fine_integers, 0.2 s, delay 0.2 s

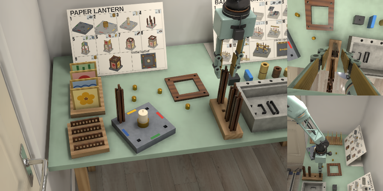R 309 -461 190, 0 0 -100, -100 1 0, 43. Base. Camera 774 563 1019, -11 -74 -66, -99 16 -1
30924,-46123,19007,-22139,22259,72,4333,0,0,0

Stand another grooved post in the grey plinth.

30911,-46126,18656,-22144,22267,-2,4333,-7,1,0
